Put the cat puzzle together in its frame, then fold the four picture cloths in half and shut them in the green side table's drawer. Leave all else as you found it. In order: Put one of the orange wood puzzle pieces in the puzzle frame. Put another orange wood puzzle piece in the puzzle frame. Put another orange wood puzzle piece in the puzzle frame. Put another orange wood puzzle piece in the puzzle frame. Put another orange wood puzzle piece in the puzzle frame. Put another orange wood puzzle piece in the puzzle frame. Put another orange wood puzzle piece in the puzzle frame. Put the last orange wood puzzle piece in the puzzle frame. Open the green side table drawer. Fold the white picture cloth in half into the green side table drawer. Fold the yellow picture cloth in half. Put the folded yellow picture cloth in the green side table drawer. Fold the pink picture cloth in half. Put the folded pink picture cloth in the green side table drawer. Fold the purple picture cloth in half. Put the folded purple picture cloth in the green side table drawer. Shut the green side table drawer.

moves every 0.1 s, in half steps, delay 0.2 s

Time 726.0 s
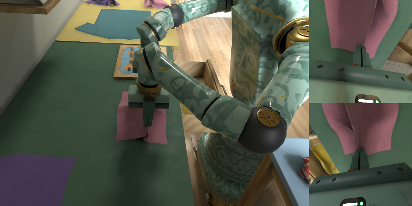C541 R502631415500600500400500496002e522587484 L501629372499600500600501503002e556583324

R502498500
R502488500e500478502 L500488500e502486500
R502472500e503448503 L502472500e503464503
R502456500500500502500e510432502 L504456501500500502500e507448506
R502446500e512428501 L504446501e509442506
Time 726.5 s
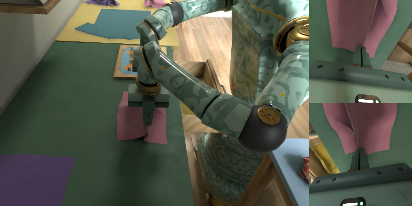C541 R502626415500600500400500496002e522581484 L501625372499600500600501503002e556579325

R502446500e515436499 L502448500e507444508
R500454500e515444497 L500454500e507450508
R502462500e515454495 L500462500e507456508
R502462500e517458496 L500462500e507458508
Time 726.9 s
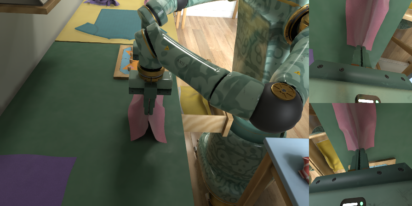C541 R502617415499600500400499496002e525567483 L502615372499600500600501503002e558566326

R502462500e518458494 L500462500e506458510
R500464500e518460494 L502464500e506458510
R500474502e518466492 L502474500e506464510
R500488502e513482495 L500488500e504478509
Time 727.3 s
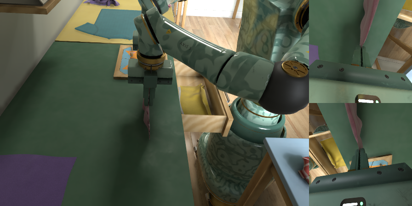C541 R502608415499600500400499496002e529557482 L501606372499600500600501503002e559557328

L500498500500500500500
hold
hold
R502496500500500500500
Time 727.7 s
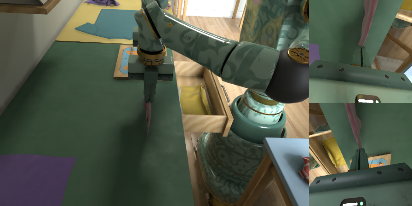C541 R502607415500600500400500496002e531555481 L501606372499600500600501503002e560554329

hold
hold
hold
hold
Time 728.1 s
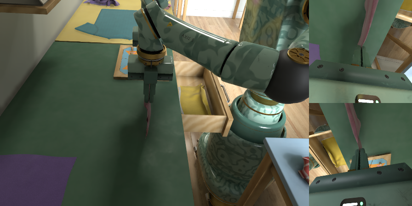C541 R502607415500600500400500496002e531555481 L501606372499600500600501503002e560554329

hold
hold
hold
hold
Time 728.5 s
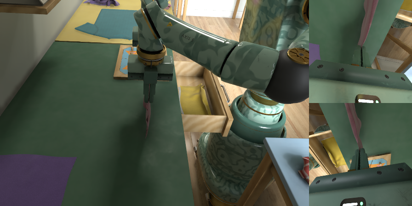C541 R502607415500600500400500496002e531555481 L501606372499600500600501503002e560554329

hold
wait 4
R509498504 L509498506
R521498509 L520498511
R531498515 L533498516
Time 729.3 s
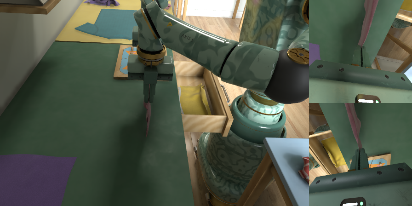C541 R503607416500600500400500496002e531555482 L502606373499600500600501503002e560554329

R539500519 L541498519
R542500522 L542500522
R544500522500502498500 L542500522500498498500
R543498520 L543498520
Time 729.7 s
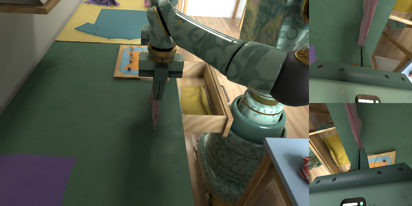C541 R510607419499600500400499496002e529556489 L510606377499600500600501503002e563554326

R543498520500500498500 L542498522
R545498520 L542498522
R542498522 L543498520
R543500520 L543500520
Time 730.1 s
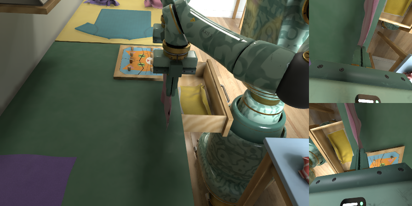C541 R521607424500600500400500497002e528555496 L520606382499600500600501504002e565553325

R543500520 L542500524
R537500527 L537500529
R529502535 L529502535
R524506540 L524504540
